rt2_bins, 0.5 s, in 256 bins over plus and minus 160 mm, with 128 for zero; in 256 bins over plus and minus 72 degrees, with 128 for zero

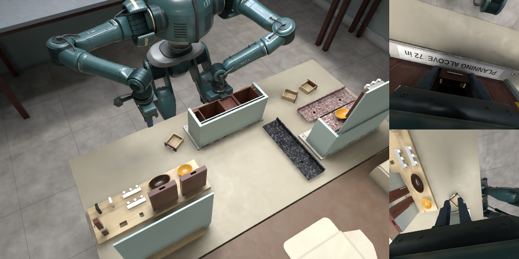R 399 -337 210, 0 0 -100, -100 -1 0, 18. L 373 7 45, 21 1 -98, -1 100 0, 71. Base. Camera 1047 -494 1039, -52 28 -81, 48 88 0

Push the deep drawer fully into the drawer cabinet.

0 128 128 128 128 128 128 212 115 130 128 127 128 128 89 128 128 128
